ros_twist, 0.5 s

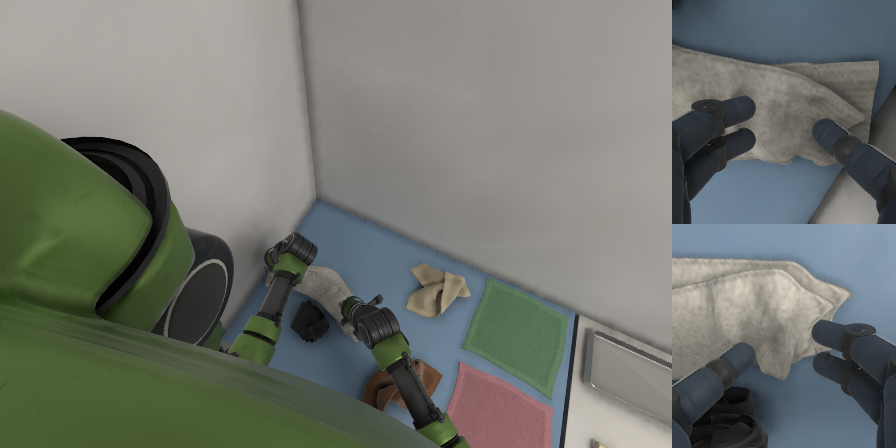R 280 78 848, 0 0 -100, -42 -91 0, 36, tips 0 -27 145, 12 26 147, -12 26 147. L 309 339 848, 1 0 -100, -26 97 0, 36, tips 0 27 145, 12 -26 147, -12 -26 146. Base. Head 29 60. Camera 90 33 1757, 44 24 -86, 48 -88 0

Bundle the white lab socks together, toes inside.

right_twist: {linear: {x: 0.022, y: -0.025, z: 0.080}, angular: {x: 0.00, y: 0.00, z: 0.00}}
right_gripper: {position: 0.036}
right_thumb: {thumb_x: 0.000, thumb_y: 0.000, thumb_z: 0.000}
right_index: {index_x: 0.000, index_y: 0.000, index_z: 0.000}
right_middle: {middle_x: 0.000, middle_y: 0.000, middle_z: 0.000}
left_twist: {linear: {x: 0.007, y: -0.054, z: 0.072}, angular: {x: 0.00, y: 0.00, z: -0.14}}
left_gripper: {position: 0.036}
left_thumb: {thumb_x: 0.000, thumb_y: 0.000, thumb_z: 0.000}
left_index: {index_x: 0.000, index_y: 0.000, index_z: 0.000}
left_middle: {middle_x: 0.000, middle_y: 0.000, middle_z: 0.000}
cmd_vel: {linear: {x: 0.000, y: 0.000}, angular: {z: 0.000}}
head: {pan: 0.00, tilt: 0.00}
